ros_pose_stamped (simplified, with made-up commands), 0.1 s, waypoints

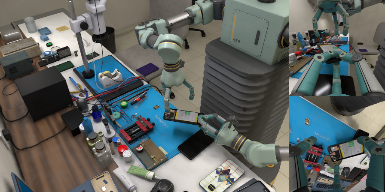R 461 -22 151, -4 7 -100, 4 100 7, 115, tips 0 -65 146, 57 33 146, -57 33 147. L 419 90 101, 22 -97 9, -88 -16 45, 0, tips 0 7 145, 5 -1 145, -10 -7 146. Camera 963 594 844, -39 -66 -64, -83 55 -7
right_pose: {position: {x: 0.4609, y: -0.0225, z: 0.1515}, orientation: {x: -0.017, y: -0.999, z: -0.036, w: 0.019}}
right_gripper: {position: 0.1147}
right_thumb: {thumb_x: 0.0000, thumb_y: -0.0653, thumb_z: 0.1462}
right_index: {index_x: 0.0565, index_y: 0.0330, index_z: 0.1462}
right_middle: {middle_x: -0.0565, middle_y: 0.0326, middle_z: 0.1467}
left_pose: {position: {x: 0.4192, y: 0.0896, z: 0.1005}, orientation: {x: 0.610, y: -0.285, z: 0.455, w: 0.583}}
left_gripper: {position: 0.0000}
left_thumb: {thumb_x: 0.0000, thumb_y: 0.0066, thumb_z: 0.1448}
left_index: {index_x: 0.0054, index_y: -0.0012, index_z: 0.1454}
left_middle: {middle_x: -0.0097, middle_y: -0.0069, middle_z: 0.1455}

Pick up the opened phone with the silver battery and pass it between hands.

right_pose: {position: {x: 0.4608, y: -0.0223, z: 0.1518}, orientation: {x: -0.018, y: -0.999, z: -0.037, w: 0.019}}
right_gripper: {position: 0.1151}
right_thumb: {thumb_x: 0.0000, thumb_y: -0.0654, thumb_z: 0.1462}
right_index: {index_x: 0.0568, index_y: 0.0332, index_z: 0.1460}
right_middle: {middle_x: -0.0570, middle_y: 0.0325, middle_z: 0.1467}
left_pose: {position: {x: 0.4456, y: 0.0493, z: 0.1049}, orientation: {x: 0.566, y: -0.362, z: 0.380, w: 0.636}}
left_gripper: {position: 0.0443}
left_thumb: {thumb_x: 0.0000, thumb_y: -0.0230, thumb_z: 0.1211}
left_index: {index_x: -0.0306, index_y: 0.0177, index_z: 0.1065}
left_middle: {middle_x: 0.0279, middle_y: 0.0164, middle_z: 0.1079}
